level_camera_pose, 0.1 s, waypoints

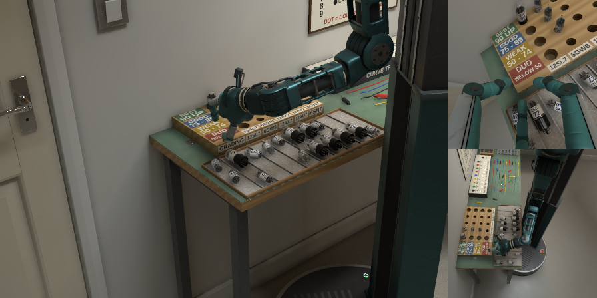R -28 760 1467, -28 76 59, 80 52 -29, 45, tips 0 -31 153, 27 15 152, -27 15 152. Base. Camera 859, -2 49 87, 100 4 0
R493690617472576559580552471045t500500500i500500500m500500500 B500500500

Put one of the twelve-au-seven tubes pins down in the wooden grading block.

R495692601471574561595531507045i501500500
